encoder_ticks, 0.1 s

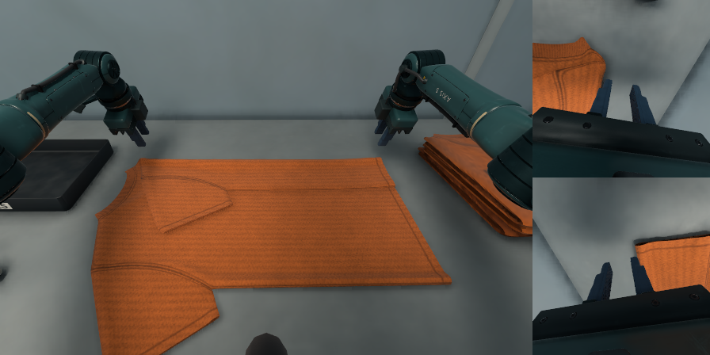R joints 85 20 -69 28 -111 75 -84, 716 -305 879, 33 0 -94, -94 0 -33, 30. L joints 85 24 -73 30 73 -74 -84, 712 328 879, 34 -1 -94, 94 1 34, 30. Torso joints 303. Base. Head 0 40. Camera 114 0 1241, 77 0 -64, 0 -100 0
3012,2277,1266,2365,780,2902,1092,30,3019,2320,1219,2392,2880,1206,1093,30,303,0,0,2048,2048,2504

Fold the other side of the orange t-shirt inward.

3003,2278,1282,2370,766,2902,1093,30,3016,2322,1210,2397,2887,1212,1096,30,314,0,0,2048,2048,2504
